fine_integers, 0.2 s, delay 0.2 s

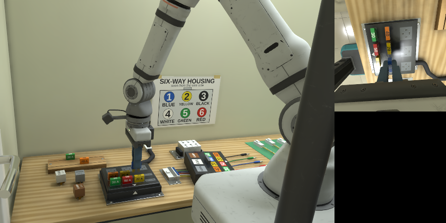R 392 275 80, 0 0 -100, 100 1 0, 8. Base. Camera -357 488 488, 89 -36 -30, -35 -93 7
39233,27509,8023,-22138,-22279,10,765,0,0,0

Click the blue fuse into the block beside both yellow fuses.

39143,27497,7102,-22140,-22273,7,0,-9,0,-1
